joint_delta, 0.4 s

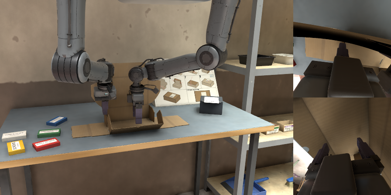R joints 8 2 -36 74 -32 -77 -15, 364 -20 46, -1 0 -100, 99 -15 -1, 92. L joints -6 7 -27 92 11 -69 17, 409 125 79, 28 0 -96, 0 -100 0, 0. Torso joints 647. Base. Camera -779 305 467, 92 -30 -26, -31 -95 0

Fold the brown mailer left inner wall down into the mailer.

R390521592685386405452500 L503499500483500510501500 B500500500
